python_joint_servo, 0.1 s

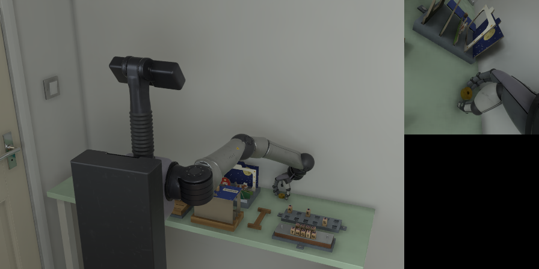R joints 99 9 -50 53 -88 79 62, 576 -333 13, 0 0 -100, 57 82 0, 37, tips 13 15 104, 20 64 106, 5 65 106, -8 34 56. Torso joints 706. Base. Camera -1073 -601 917, 87 32 -36, 34 -94 -1
arm.servo_j([1.722, 0.155, -0.875, 0.930, -1.543, 1.376, 1.078])
arm.gripper.move(0.037)
arm.move_thumb(0.013, 0.015, 0.104)
arm.move_index(0.020, 0.064, 0.106)
arm.move_middle(0.005, 0.065, 0.106)
arm.move_ring(-0.008, 0.034, 0.056)
torso.move(0.706)
base.move(0.000, 0.000, 0.000)

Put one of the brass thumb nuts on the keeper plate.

arm.gripper.move(0.028)
arm.move_thumb(0.013, 0.019, 0.105)
arm.move_index(0.020, 0.058, 0.106)
arm.move_middle(0.005, 0.060, 0.106)
arm.move_ring(-0.008, 0.033, 0.056)
